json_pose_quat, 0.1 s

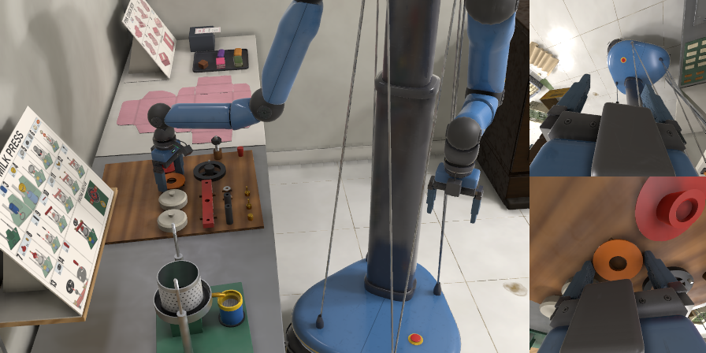R 206 -634 28, 0 0 -100, -100 -3 0, 92. L 219 215 154, 0 0 -100, 0 -100 0, 94. Base. Camera 1492 370 1115, -73 -38 -57, -43 90 -5
{"right": {"position": [0.206, -0.634, 0.028], "rotation": [0.001, -0.719, 0.695, 0.000], "gripper": 0.092}, "left": {"position": [0.219, 0.215, 0.154], "rotation": [0.000, -1.000, 0.000, 0.000], "gripper": 0.094}, "base": [0.000, 0.000, 0.000]}

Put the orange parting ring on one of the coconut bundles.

{"right": {"gripper": 0.074}}
